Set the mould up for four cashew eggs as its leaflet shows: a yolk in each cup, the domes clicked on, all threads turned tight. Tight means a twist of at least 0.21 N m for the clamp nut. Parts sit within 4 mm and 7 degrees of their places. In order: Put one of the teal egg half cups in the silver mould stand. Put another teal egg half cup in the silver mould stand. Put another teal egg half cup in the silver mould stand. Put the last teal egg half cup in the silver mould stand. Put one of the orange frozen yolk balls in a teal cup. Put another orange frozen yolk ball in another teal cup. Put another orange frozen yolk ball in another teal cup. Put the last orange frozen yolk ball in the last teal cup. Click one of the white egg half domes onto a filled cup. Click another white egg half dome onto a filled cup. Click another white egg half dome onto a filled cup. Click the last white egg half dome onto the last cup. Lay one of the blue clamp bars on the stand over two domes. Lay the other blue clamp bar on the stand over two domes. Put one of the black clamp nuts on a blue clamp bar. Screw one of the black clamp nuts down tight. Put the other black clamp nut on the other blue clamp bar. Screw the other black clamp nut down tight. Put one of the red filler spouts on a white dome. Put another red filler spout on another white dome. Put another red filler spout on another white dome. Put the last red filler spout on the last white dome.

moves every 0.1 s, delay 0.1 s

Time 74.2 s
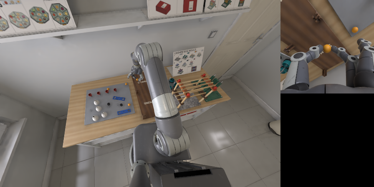C557 R500691424500600500413500550023t500475676i530598675m500522678r470604672e516565345 E495557

R550493510r500499500
R551496510
R551498510i500499500r500500499
R551499509r500497501
R550500509r500495502
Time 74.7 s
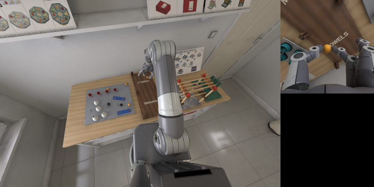C557 R528689429500600500413500550023t500475676i530594676m500522678r470601673e531565347 E495557

R550501509r500494503
R550502510
R551503510
R551503509
R551502509e521514506
